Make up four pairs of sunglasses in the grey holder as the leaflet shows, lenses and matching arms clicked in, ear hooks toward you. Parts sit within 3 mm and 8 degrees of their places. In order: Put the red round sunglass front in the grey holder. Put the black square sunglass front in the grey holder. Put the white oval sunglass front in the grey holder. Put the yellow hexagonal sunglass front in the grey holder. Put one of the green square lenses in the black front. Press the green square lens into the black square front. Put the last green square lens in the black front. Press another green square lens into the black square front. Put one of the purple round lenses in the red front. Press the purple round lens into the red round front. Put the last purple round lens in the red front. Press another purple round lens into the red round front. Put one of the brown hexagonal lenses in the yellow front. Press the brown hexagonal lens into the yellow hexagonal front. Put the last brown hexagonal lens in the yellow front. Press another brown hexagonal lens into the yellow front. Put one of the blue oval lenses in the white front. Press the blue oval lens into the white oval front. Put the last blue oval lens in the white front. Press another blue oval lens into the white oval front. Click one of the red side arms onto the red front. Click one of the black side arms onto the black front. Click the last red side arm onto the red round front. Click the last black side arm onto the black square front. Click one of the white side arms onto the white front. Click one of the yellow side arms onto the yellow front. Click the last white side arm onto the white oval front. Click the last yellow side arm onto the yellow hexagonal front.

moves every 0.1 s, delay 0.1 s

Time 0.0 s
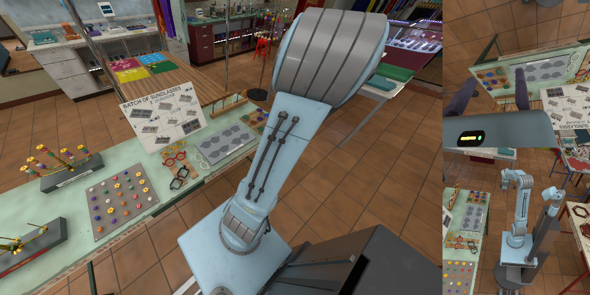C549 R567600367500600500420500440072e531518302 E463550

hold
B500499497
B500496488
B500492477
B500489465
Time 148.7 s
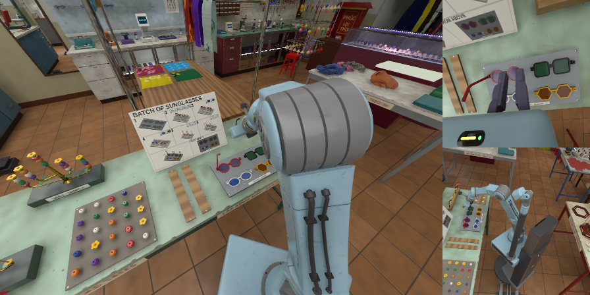C546 R526613385473583549588500548014e527530290 E515546

R543508550510500506500
R542507550511500506500
R542507549511500506500
R541507549511500506500
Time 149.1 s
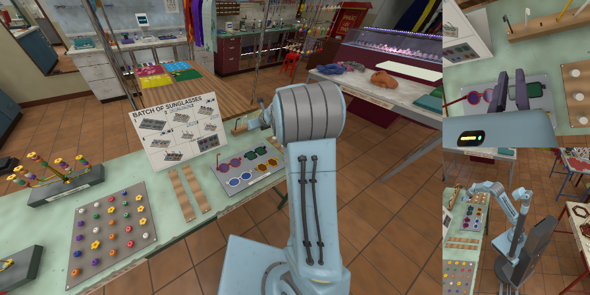C546 R545616407467572561588500548014e538539309 E515546

R542508550511500506500e527532541
R542508550510500506500
R541507550510500506500
R542507550511500506500
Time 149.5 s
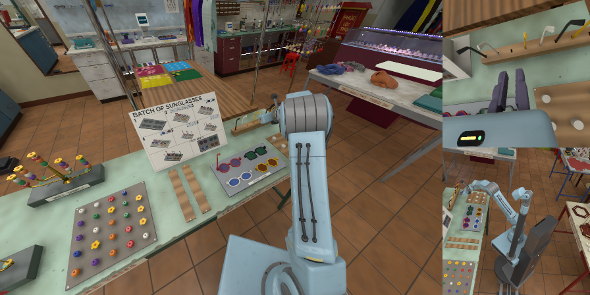C546 R563619428461559571588500548014e550554326 E515546

R540507547511500506500
R537506544510500505500
R525504530507500504500
R512502515
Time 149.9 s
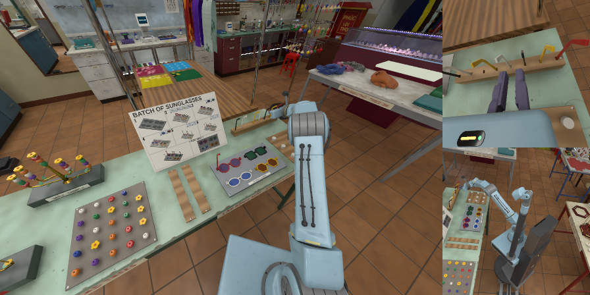C546 R578622444458548577588500548014e562569335 E515546

R503499505
R500500502501500500500
hold
hold
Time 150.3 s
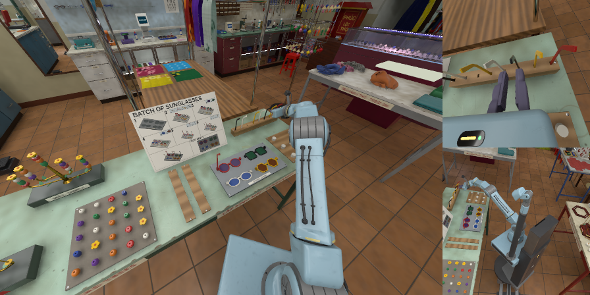C546 R579622447457545578588500548014e566574337 E515546

hold
hold
R498502504
R495505509
R491509515
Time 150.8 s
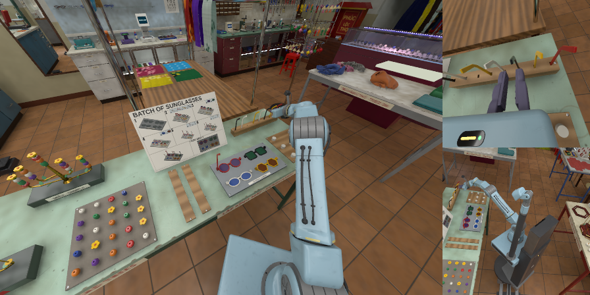C546 R579623448457545578588500548014e566576338 E515546

R489511518
R490511518
R492508515501500500500
R494505510
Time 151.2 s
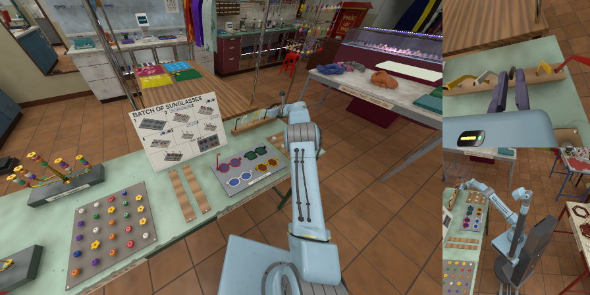C546 R575627455457546578588500548014e566586342 E515546

R496504506
hold
hold
R500500500
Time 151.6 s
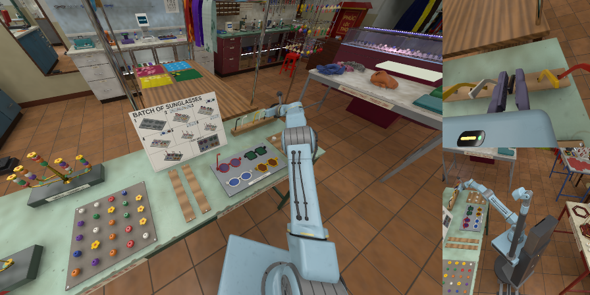C546 R573628458457545578588499548014e566588343 E515546

hold
R500500500500500500486
hold
hold
hold
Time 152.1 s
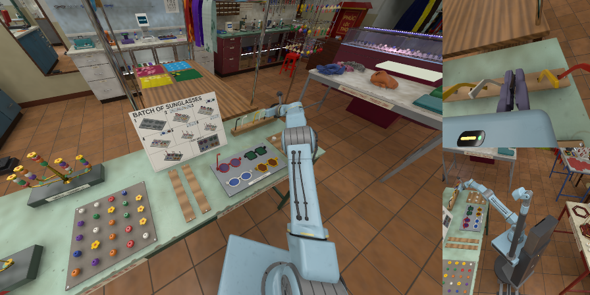C546 R573628458457545578588499548004e566588343 E515546

hold
hold
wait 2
R500493500
R501486500
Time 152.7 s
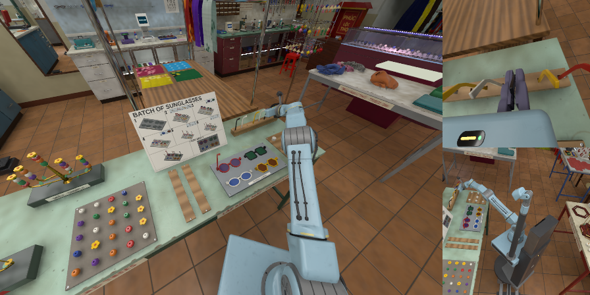C546 R573628458457545578588500548003e566588343 E515546

R501479499
R501477498
R502476496
R503479493
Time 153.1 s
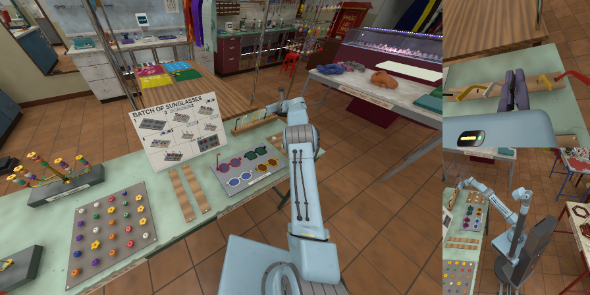C546 R574620457457545578588500548003e566585342 E515546

R508485484
R510492474e494468486
R501497467499500500500
R488501465
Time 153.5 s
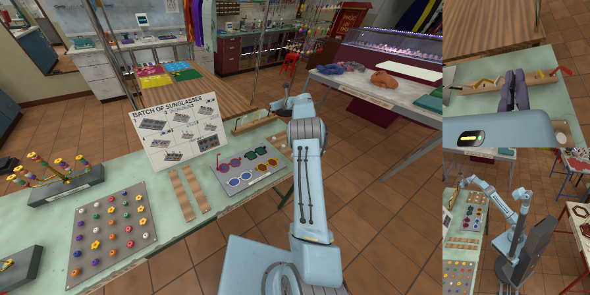C546 R577613450457545579588499548003e564574338 E515546

R480503461
R476505458498499499500
R471507455
R469507452
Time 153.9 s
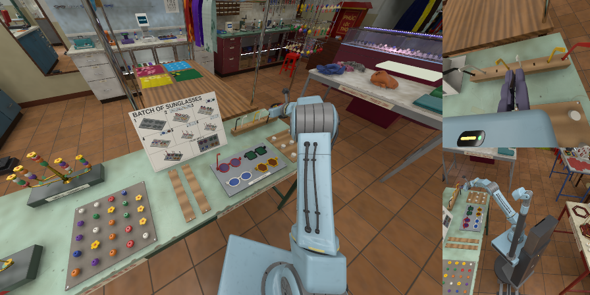C546 R568614431457546578588499548003e556552324 E515546

R467507449498500500500e480467470
R466507447e479470469
R466507447498500499500
R467508447498500499500
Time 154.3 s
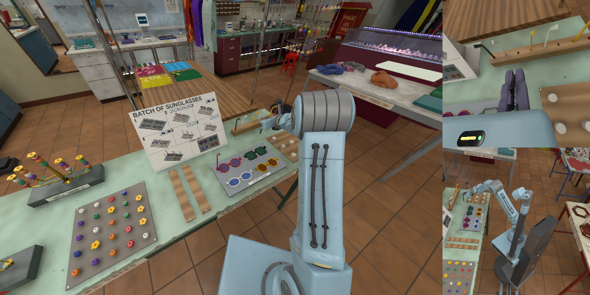C546 R555617412458547577588500548003e550542314 E515546

R467507448
R467507449498500500500
R469506451498500499500
R476505464
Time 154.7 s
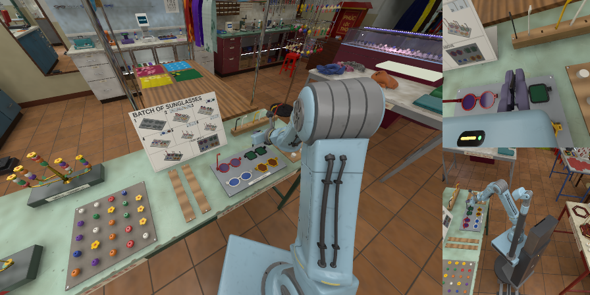C546 R539620387459549576588500548003e542531297 E515546

R485504478499499500500
R493502490
hold
hold
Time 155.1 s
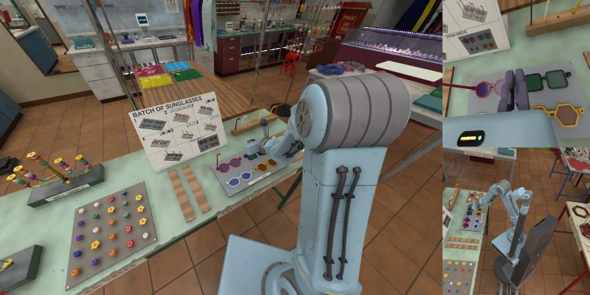C546 R534621378458550576588500548003e541529294 E515546

hold
hold
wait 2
R499501503
R497501507
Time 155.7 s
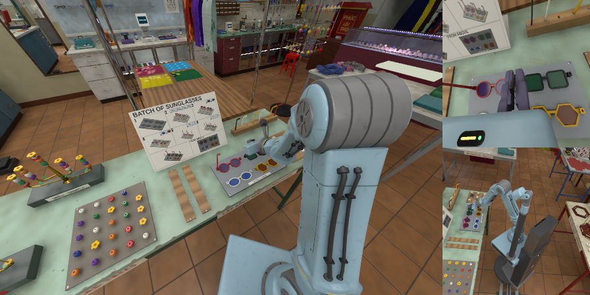C546 R534621378458550576588500548003e541529294 E515546

R496503508
R496504507
R498506505
R499507502
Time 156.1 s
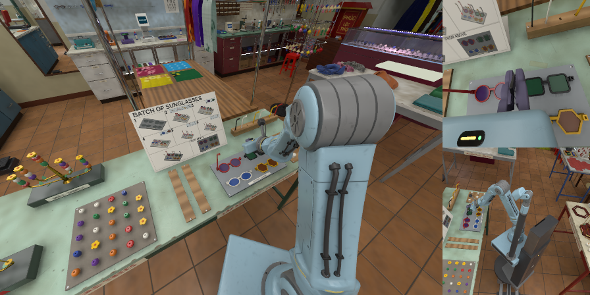C546 R532623381458550576588500548003e540530296 E515546

R500506500
R500505499
R500506500
hold
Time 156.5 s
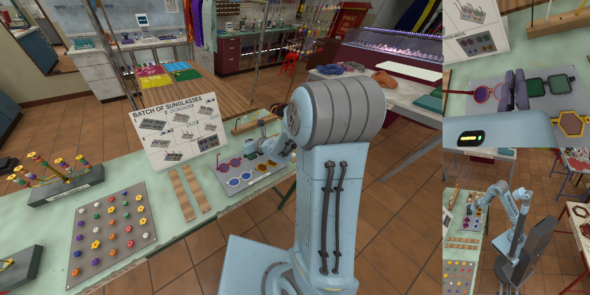C546 R532624382458549576588500548003e539531298 E515546

hold
R500504500
R499502500
R499502501
R499502501
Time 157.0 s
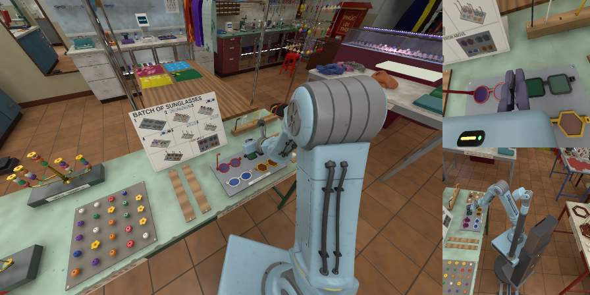C546 R532623382458549576588500548003e539531298 E515546

hold
R498502499
R499502498
R500502498
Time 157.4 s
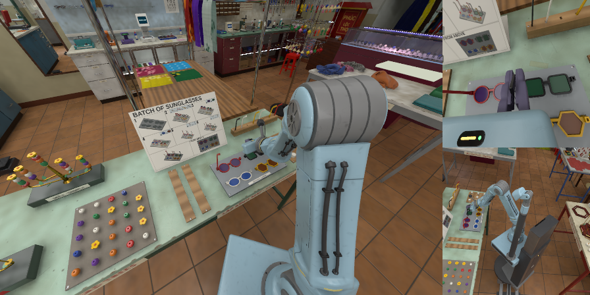C546 R532623382458550576588500548003e539531298 E515546

R502502499
R502502499
R502502500
R502502501
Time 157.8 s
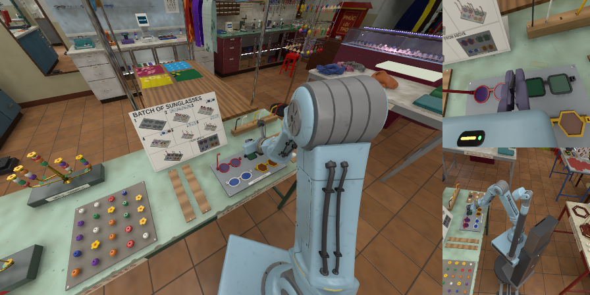C546 R532623381458549576588501548003e540531298 E515546

R501502502
R500502502
R499502502
R499502501
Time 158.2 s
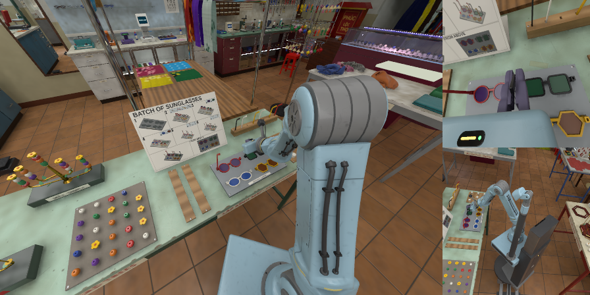C546 R532624382458550576588501548003e540531298 E515546

R499502500
R500502499
R500503499
R500504499
